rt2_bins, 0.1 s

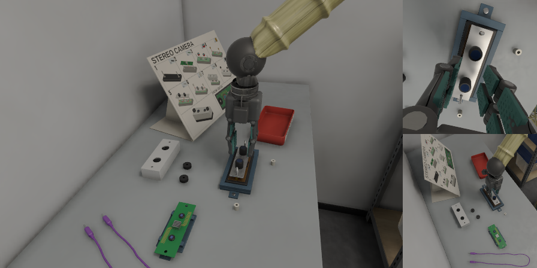R 788 -122 90, 0 0 -100, -99 -16 0, 36. Camera 609 433 498, 40 -74 -54, -89 -45 -5

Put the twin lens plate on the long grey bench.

0 128 128 125 128 128 128 174
